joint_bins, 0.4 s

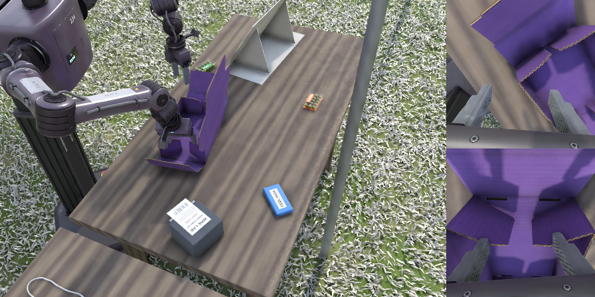R joints 100 43 -115 101 -52 10 58, 497 -121 91, 6 32 -94, -100 -1 -7, 79. L joints 115 42 -116 116 -66 12 29, 440 132 163, 5 -13 -99, 71 -69 13, 70. Torso joints 743. Base. Camera 891 -1108 1156, -17 66 -73, 98 19 -6

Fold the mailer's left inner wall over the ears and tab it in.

128 128 128 128 128 128 128 184 140 165 109 127 143 134 37 162 127 128 128 128
